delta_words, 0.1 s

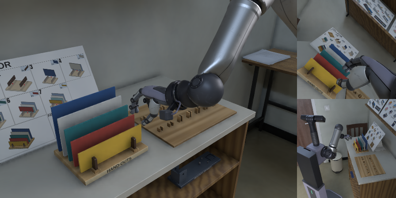R -22 330 586, -40 89 21, -58 -43 69, 28, tips 12 19 105, 20 60 106, 6 60 105, -8 34 56. Base. Camera 524, 0 44 90, 100 0 0

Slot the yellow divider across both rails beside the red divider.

R right 12 up 10 near 7 tipaway 0t500500500i500501500m500501500r500500500
